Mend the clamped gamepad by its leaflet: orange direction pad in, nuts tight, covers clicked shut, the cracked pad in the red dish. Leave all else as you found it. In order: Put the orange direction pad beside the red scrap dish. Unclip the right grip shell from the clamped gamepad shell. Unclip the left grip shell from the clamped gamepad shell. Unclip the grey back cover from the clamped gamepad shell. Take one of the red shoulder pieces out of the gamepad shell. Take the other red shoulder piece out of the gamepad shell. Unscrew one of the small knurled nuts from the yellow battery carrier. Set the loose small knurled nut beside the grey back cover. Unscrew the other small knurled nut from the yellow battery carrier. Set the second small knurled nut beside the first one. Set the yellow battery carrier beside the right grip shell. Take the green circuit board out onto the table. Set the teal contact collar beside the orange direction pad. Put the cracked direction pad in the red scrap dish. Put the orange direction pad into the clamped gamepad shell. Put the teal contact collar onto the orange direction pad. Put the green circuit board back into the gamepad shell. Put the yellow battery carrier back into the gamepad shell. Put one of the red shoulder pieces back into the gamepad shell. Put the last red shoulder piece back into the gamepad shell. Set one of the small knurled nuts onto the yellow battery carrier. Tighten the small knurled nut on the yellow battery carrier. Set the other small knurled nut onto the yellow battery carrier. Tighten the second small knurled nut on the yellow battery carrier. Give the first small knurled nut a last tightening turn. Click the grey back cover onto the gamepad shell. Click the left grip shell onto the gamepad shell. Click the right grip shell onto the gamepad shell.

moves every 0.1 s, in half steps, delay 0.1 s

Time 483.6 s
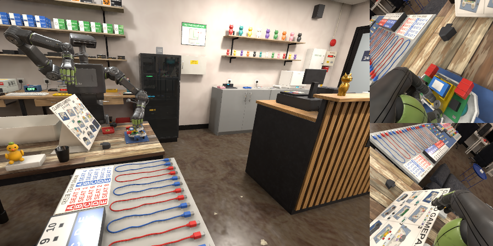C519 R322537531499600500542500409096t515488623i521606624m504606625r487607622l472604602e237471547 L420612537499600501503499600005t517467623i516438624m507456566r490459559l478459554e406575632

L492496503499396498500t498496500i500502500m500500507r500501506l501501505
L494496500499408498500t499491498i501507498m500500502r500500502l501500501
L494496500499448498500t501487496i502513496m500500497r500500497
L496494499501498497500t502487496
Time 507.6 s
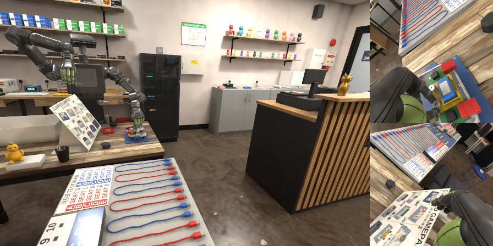C519 R322537532499600500542500409096t515488623i521606624m504606625r487607622l472604602e237471547 L419612538500600502464498593000t514462623i516441624m506456568r490460560l479460554e403579633

L493498498501598502500t503489497i502510497m500500497l500500498
L494498500501596502500t502489497m500500498
L493498498499568503500t500495498i501504498m500501500r500501500l501500500
L491498499t498501500i500499500m500500502r500501501l500500501
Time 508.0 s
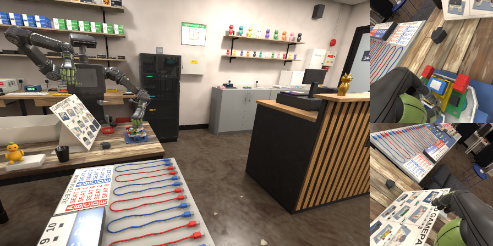C519 R322537531499600500542501409096t515488623i521606624m504606625r487607622l472604602e237471547 L420612537501600501531499595000t516461623i516442624m506456565r490459558l479460552e408571630

L491498503t500504500i500496500
Lt500504500r500500501l500500501
hold
hold
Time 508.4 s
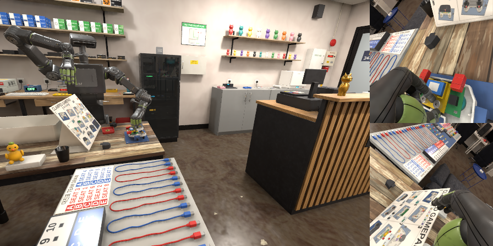C519 R322537531499600500542500409096t515488623i521606624m504606625r487607622l472604602e236471547 L419612537500600501537500593003t514465623i516439624m506456567r491460559l479460553e408571628

hold
hold
L501498502500466500500t501505501i499497501m500500508r499500507l500501506
L501498504499430498500t501502501i499496501
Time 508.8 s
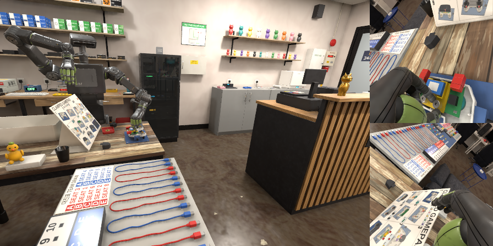C519 R322537531499600500542501409096t515488623i521606624m504606625r487607622l472604602e237471547 L419612537499600501534499594004t515466623i516438624m506456567r491460559l479460554e408571628

L500498506499418498500t501497499i500501500m500500505r500500504l500500504
L497498505499416498500t501488497i501509498m500500498r500499498l500499499
L494498500500416500500t502480493i503518494r500500497l501500497
L487498498500422500500t502481493i503518493m500500497r500500497l501499497
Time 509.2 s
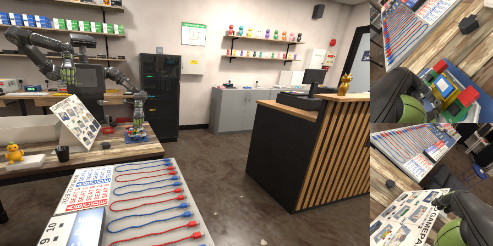C519 R322537531499600500542500409096t515488623i521606624m504606625r487607622l472604602e237471547 L420612538500600502474498597000t515462622i516440624m507456572r490460564l478460558e407574635

L486496496499452498500t505472486i505526486m500500497r500500497
L488496496498488501500t507469483i506529483m500500497l500500498
L488496496499518503500t509470483i506529483m500500497r500500497l500500498
L485496499501536502500t506482490i506527485m500500497l500500498
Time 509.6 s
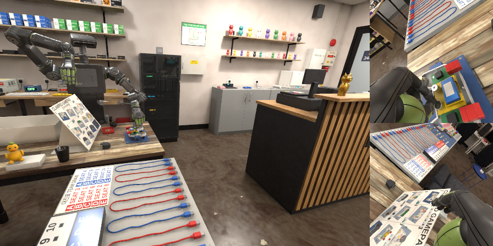C519 R323537531499600500542501409096t515488623i521606624m504606625r487607622l472604602e237471547 L420612538500600501449499586000t513447617i517446622m507456568r490460561l479460555e404578633

L484496501501546502500t506482489m500500497r500499497l500499498
L484496501501550502500i506527484m500500497l500499498
L484496501501550502500t508483491i506527485m500500497l500499498
L481496500501546502500t508485492i505525486m500500498r500499499
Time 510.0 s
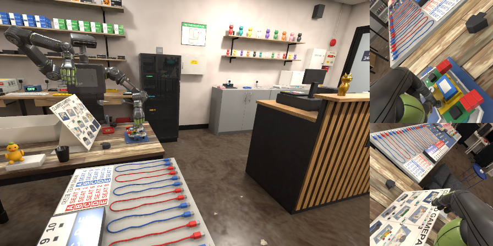C519 R322537531499600500542501409096t515488623i521606624m504606625r487607622l472604602e236471547 L420612537501600501478499598000t510446616i517447622m507455566r490459557l478459552e407575634

L482498502501530502500t508494498i503518492m500501500r500500501l500500501
L482498502499508503500t507511505i501502499m500499503r500501502l501501504
L485498505499476503500t505523507i498491502m500501505r500501506l501502507
L489498506501448502500t505522507i498491503l500501504
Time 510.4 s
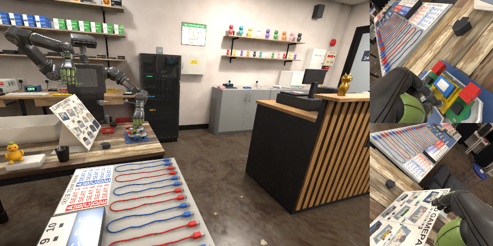C519 R322537531499600500542501409096t515488623i521606624m504606625r487607622l472604602e236471547 L420612537501600501490500600000t510449618i518445624m507455567r490459559l479460554e408573634

L491498503501436502500t504518505m500500504
L489500498501438502500t504504502i499498500m500501505r500500504l500500502
L492500496500460500500t503483495i502515494m500501502r500500502l501500501
L496500499500490500500t504467487i505530486m500501498r500499499l501500499
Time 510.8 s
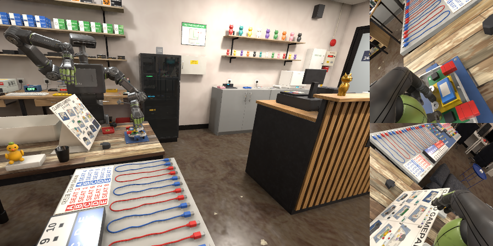C519 R322537531499600500542500409096t515488623i521606624m504606625r487607622l472604602e236471547 L418612537499600501449499586006t515468624i516438625m507456573r490460564l478460558e404577633

L499498503500518500500t505460479i507536479r500500497
L499498503500536500500i507534480m500500497l500500498
L500498500500544500500m500500497r500500497l500500498
L500498500500546500500m500500497l500500498
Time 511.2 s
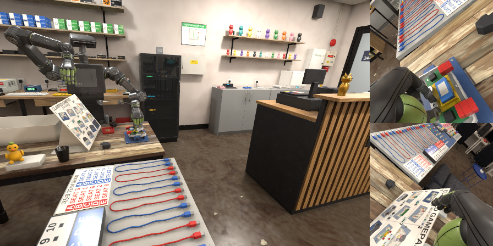C519 R322537531499600500542500409096t515488623i521606624m504606625r487607622l472604602e237471547 L418612537500600501463499593000t517463624i516441624m507457570r490460562l479460556e405576634

L498498501500546500500t503463480m500500497r500500497l501499498
L497498499500544500500t500472487i505527487l500500499
L496498499500526500500t498490497i501510497m500500501r500500501
Lt497501500i500499500l500501501
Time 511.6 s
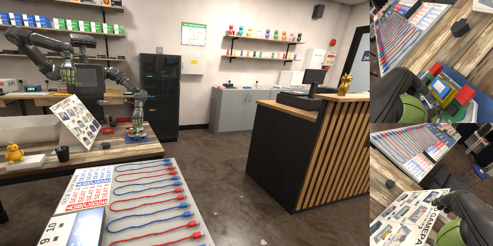C519 R322537531499600500542500409096t515488623i521606624m504606625r487607622l472604602e237471547 L419612537500600501494499600000t521463624i516441624m507456567r491460559l479460554e408573634

Lt497503500i500497500
Lt497503500l500500501
hold
Li500499500
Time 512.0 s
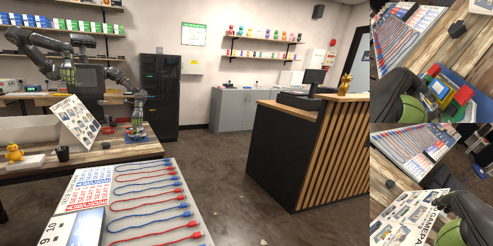C519 R322537531499600500542500409096t515488623i521606624m504606625r487607622l472604602e237471547 L418612537500600501495499600005t518467624i516439624m507456568r491459561l478460555e408573634

hold
hold
Li500499500
hold
Li500498500
Li499498500
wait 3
Li500499501
hold
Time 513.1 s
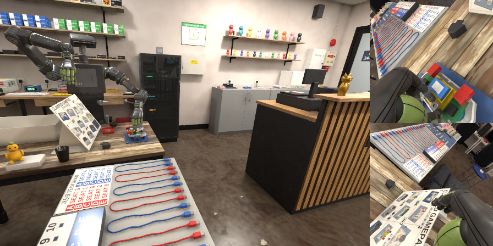C519 R322537531499600500542500409096t515488623i521606624m504606625r487607622l472604602e237471547 L418612537500600501495499600006t518467624i515437624m507456568r491459561l478460555e408573634

Li500500501
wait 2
L503498503500460500500i500499500
L506498506500420500500t497501500i499498501m499500506r499500505l501501504
L501498504500404500500t497497499i500502500m499500505r499500504
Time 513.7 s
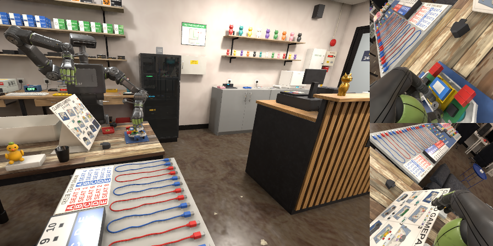C519 R322537531499600500542500409096t515488623i521606624m504606625r487607622l472604602e237471547 L419612537500600501484499599006t518467624i516438625m507456568r491459561l478460555e408573635

L494496500499408498500t499492498i501507498m500500501r500500501l500500501
L493498498499442498500t501486496i502513496m500500497r500500497l501500497
L496496499499486498500t501487496i502512496l501500497
L497496499502540499500m500500497r500500497l501499497
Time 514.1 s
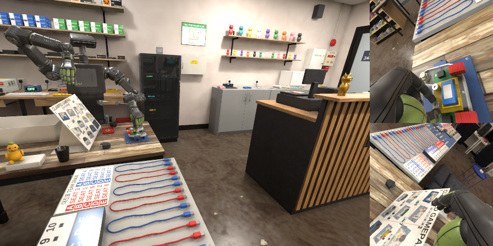C519 R322537531499600500542500409096t515488623i521606624m504606625r487607622l472604602e237471547 L419612538499600501431499573001t515464623i516441624m506457571r490460563l479461557e402579630

L497496497503582501500t502488496m500500497r500500497
L497498497501598502500t502487496i502511496m500500497l500500498
L495498497498598501500m500500497r500499497l500500498
L495498497498594501500t499492497i501507498m500500497l500500498
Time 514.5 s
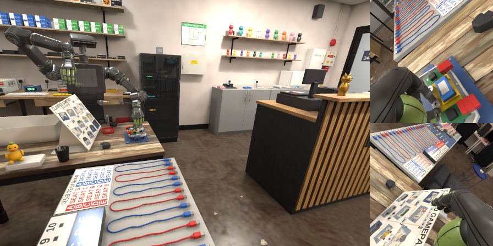C519 R322537532499600500542500409096t515488623i521606624m504606625r487607622l472604602e237471547 L419612538500600502473498596000t516464624i516441624m506457567r490460560l479460554e407574634

L493498498501592502500t500492498i501508498
L491496499501568502500t500497499i501504499m500500499
L491498499t500501500i500499500m500500502r500501501l500500501
L492498503500482500500t501504500i500497500
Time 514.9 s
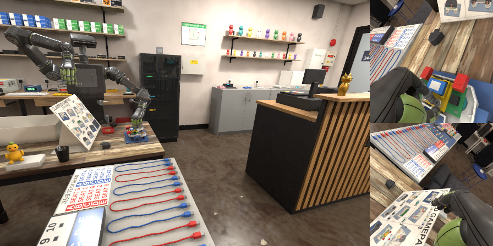C519 R322537531499600500542501409096t515488623i521606624m504606625r487607622l472604602e237471547 L420612537501600501533499594000t515462623i516442624m506457565r490459558l479460552e409569629

L496498506500438500500i500496500e486532528
L498498507500410500500e471550527
L500498506500400500500
L497498505500398500500t500500501i499498501m500500507r500500507l500501506
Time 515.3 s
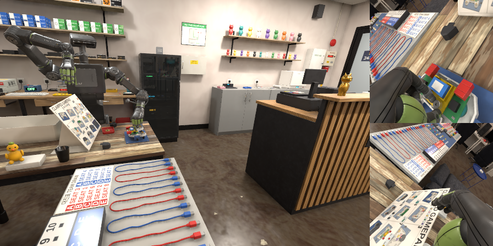C519 R322537532499600500542500409096t515488623i521606624m504606625r487607622l472604602e236471547 L419612537500600501499499600004t515466623i516438624m507456567r490460559l478460553e406574633

L494496502499396498500t500495499i500504499m500500506r500500505l500500505
L492496501499414498500t501491498i501508498m500499501r500499501l500499501
L494496500499454498500t501487496i501511497m500500497r500500497l501499497
L497496499499506498500r500500497
